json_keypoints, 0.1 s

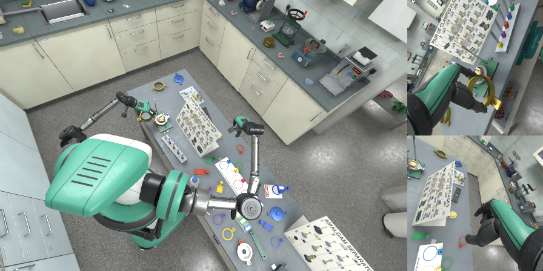R 467 -402 323, 0 0 -100, 92 39 0, 36, tips 15 12 125, 15 81 126, 6 44 74, -10 40 66, -21 39 59. L 512 181 114, 14 4 -99, -27 96 0, 80, tips 14 4 125, 23 -94 128, 6 -90 125, -10 -43 56, -22 -42 51. Base. Camera -92 -275 1214, 46 3 -88, 27 -96 10
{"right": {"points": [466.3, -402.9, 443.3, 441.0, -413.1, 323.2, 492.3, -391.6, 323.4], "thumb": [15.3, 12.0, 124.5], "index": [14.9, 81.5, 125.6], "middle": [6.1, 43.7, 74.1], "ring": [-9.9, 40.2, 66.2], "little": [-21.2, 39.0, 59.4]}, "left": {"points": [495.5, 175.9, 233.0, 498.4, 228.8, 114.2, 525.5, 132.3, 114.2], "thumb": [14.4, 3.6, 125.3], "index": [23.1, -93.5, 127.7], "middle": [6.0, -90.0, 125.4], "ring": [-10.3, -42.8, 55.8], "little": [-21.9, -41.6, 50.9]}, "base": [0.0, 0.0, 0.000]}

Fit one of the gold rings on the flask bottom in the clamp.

{"right": {"points": [466.3, -403.5, 443.1, 441.0, -413.6, 323.0, 492.2, -392.1, 323.3], "thumb": [15.3, 12.2, 124.5], "index": [14.8, 81.4, 125.6], "middle": [6.1, 43.4, 74.6], "ring": [-9.9, 39.5, 65.7], "little": [-20.9, 38.9, 59.3]}, "left": {"points": [521.4, 120.8, 243.9, 526.1, 165.6, 124.8, 550.0, 83.4, 125.5], "thumb": [14.0, -14.5, 127.3], "index": [23.0, -91.3, 127.5], "middle": [6.1, -77.4, 123.7], "ring": [-10.6, -42.3, 56.3], "little": [-21.2, -40.8, 51.5]}, "base": [0.0, -0.1, 0.000]}
